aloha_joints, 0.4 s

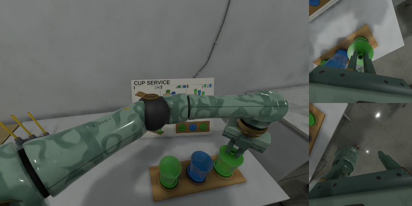R joints 65 83 -33 141 154 -136 111, 324 -336 235, 0 -1 -100, -4 -100 1, 102. L joints 93 -11 -81 57 116 -115 96, 530 -100 134, -1 0 -100, -15 -99 0, 19. Torso joints 248. Base. Head 27 37. Camera 183 39 541, 71 36 -60, 46 -89 0
[1.626, -0.192, -1.422, 0.990, 2.025, -2.008, 1.677, 0.17, 1.132, 1.447, -0.575, 2.456, 2.680, -2.368, 1.934, 0.93, 0.248, 0.000, 0.000, 0.000, 0.473, 0.648]

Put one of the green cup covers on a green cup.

[1.620, -0.189, -1.424, 0.993, 2.016, -2.001, 1.672, 0.08, 1.132, 1.446, -0.575, 2.456, 2.680, -2.369, 1.934, 0.93, 0.248, 0.000, 0.000, 0.000, 0.473, 0.648]
